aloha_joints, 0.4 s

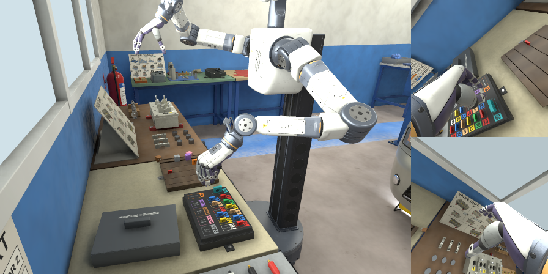R joints 100 24 -69 92 -115 99 -119, 595 -63 1261, 0 0 -100, 100 0 0, 96, tips 15 -12 123, 21 106 124, 4 106 125, -13 107 122, -28 104 102. L joints -25 58 12 118 39 -54 29, 437 431 891, 5 0 -100, -99 -11 -5, 5, tips 15 -34 124, 16 -62 125, 6 -45 63, -10 -43 56, -22 -41 51. Torso joints 762. Base. Camera 579 1133 1352, -17 -90 -39, -98 19 0
[-0.436, 1.006, 0.205, 2.055, 0.677, -0.942, 0.513, 0.05, 0.015, -0.034, 0.124, 0.016, -0.062, 0.125, 0.006, -0.045, 0.063, -0.010, -0.043, 0.056, -0.022, -0.041, 0.051, 1.738, 0.427, -1.209, 1.613, -2.002, 1.723, -2.068, 1.00, 0.015, -0.012, 0.123, 0.021, 0.106, 0.124, 0.004, 0.106, 0.125, -0.013, 0.107, 0.122, -0.028, 0.104, 0.102, 0.762, 0.000, 0.000, 0.000]

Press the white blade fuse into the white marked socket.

[-0.635, 1.087, 0.440, 1.833, 1.000, -0.759, 0.211, 0.00, 0.016, -0.047, 0.119, 0.018, -0.049, 0.121, 0.006, -0.045, 0.063, -0.010, -0.042, 0.056, -0.021, -0.041, 0.051, 1.738, 0.426, -1.209, 1.613, -2.002, 1.724, -2.069, 1.00, 0.015, -0.012, 0.123, 0.021, 0.106, 0.124, 0.004, 0.106, 0.125, -0.013, 0.107, 0.122, -0.028, 0.104, 0.102, 0.762, 0.000, 0.000, 0.000]
